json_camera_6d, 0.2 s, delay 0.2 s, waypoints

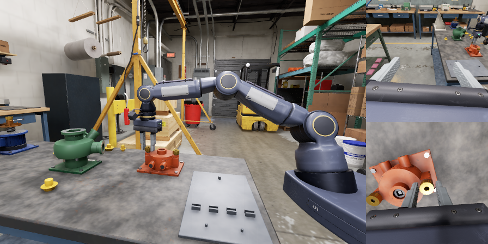R -147 107 723, -2 99 17, -93 -8 36, 34. L 410 -57 51, -95 18 24, 23 -8 97, 110. Base. Camera 1145, 2 -99 -17
{"right": {"position": [-0.147, 0.107, 0.723], "rotation": [-0.368, 0.149, -0.918, -0.930, -0.078, 0.360], "gripper": 0.034}, "left": {"position": [0.410, -0.057, 0.051], "rotation": [-0.200, -0.979, -0.038, 0.232, -0.085, 0.969], "gripper": 0.110}, "base": [0.000, 0.000, 0.000]}

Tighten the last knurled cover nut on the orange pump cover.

{"right": {"position": [-0.147, 0.107, 0.722], "rotation": [0.544, 0.150, -0.826, -0.839, 0.078, -0.538], "gripper": 0.034}, "left": {"position": [0.410, -0.057, 0.051], "rotation": [-0.199, -0.979, -0.038, 0.232, -0.085, 0.969], "gripper": 0.110}, "base": [0.000, 0.000, 0.001]}
